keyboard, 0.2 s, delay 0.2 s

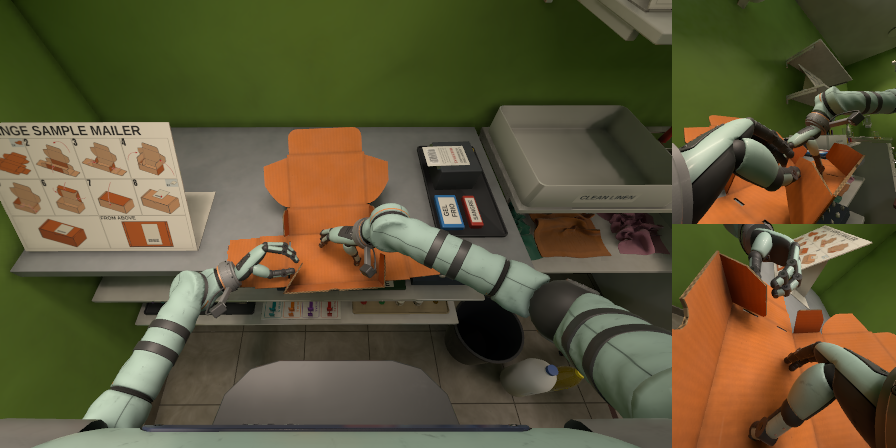R 9 633 358, -2 100 2, -85 -3 53, 81, tips 13 -8 102, 18 89 104, 3 87 105. L -94 577 297, 91 40 -2, -28 59 -76, 12, tips 12 -27 104, 18 -52 105, 3 -52 105. Base. Head 0 54. Camera 1526, 0 82 57, 100 0 0

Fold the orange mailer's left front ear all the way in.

R> x12 middle 0 1 0 L> d9 f6 s12 e7
